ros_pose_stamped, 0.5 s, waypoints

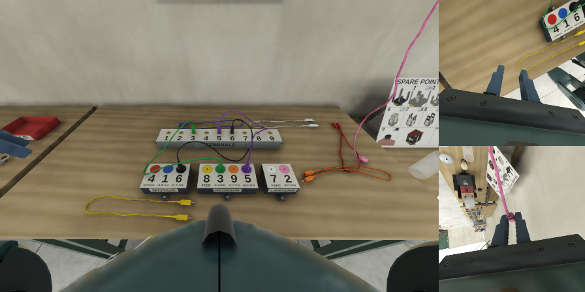R 494 -425 526, 40 -70 -60, 87 48 2, 14. L 323 420 210, 25 -22 -94, -66 -75 0, 30. Base. Head 0 46. Camera 111 0 432, 70 0 -72, 0 -100 0
right_pose: {position: {x: 0.4936, y: -0.4249, z: 0.5262}, orientation: {x: 0.457, y: 0.768, z: -0.220, w: 0.391}}
right_gripper: {position: 0.0135}
left_pose: {position: {x: 0.3231, y: 0.4197, z: 0.2105}, orientation: {x: 0.922, y: -0.349, z: 0.156, w: 0.059}}
left_gripper: {position: 0.0295}
base: {forward: 0.0000, left: 0.0000, turn_left: 0.000}
head: {pan: 0.000, tilt: 0.798}

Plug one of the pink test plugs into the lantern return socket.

right_pose: {position: {x: 0.4886, y: -0.4749, z: 0.6212}, orientation: {x: 0.325, y: 0.803, z: -0.175, w: 0.468}}
right_gripper: {position: 0.0000}
left_pose: {position: {x: 0.3229, y: 0.4191, z: 0.2115}, orientation: {x: 0.922, y: -0.349, z: 0.156, w: 0.059}}
base: {forward: 0.0001, left: -0.0001, turn_left: 0.000}
head: {pan: 0.002, tilt: 0.797}
